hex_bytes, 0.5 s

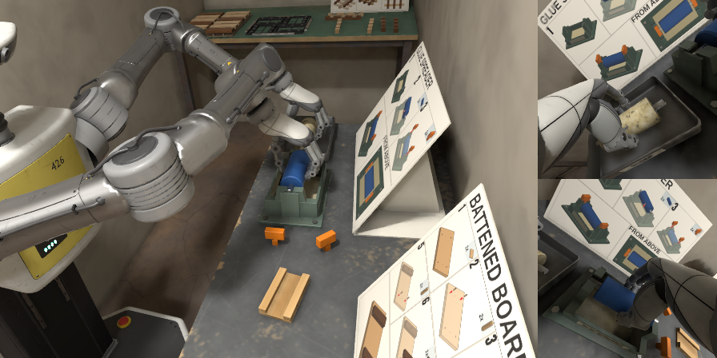R 16 534 793, -1 100 -3, 97 0 -22, 44, tips 14 21 134, 24 81 135, 6 81 136, -11 81 131. L 55 577 1020, 0 100 1, -98 0 22, 44, tips 13 -18 134, 25 -78 135, 7 -78 136, -11 -79 131. Camera 611, -5 58 82, 100 9 0

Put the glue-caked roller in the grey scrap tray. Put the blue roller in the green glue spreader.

7F28048A47F586281AB74800800800800800800800800800800800800801800800800800800B82800800800800800800800800800800800800
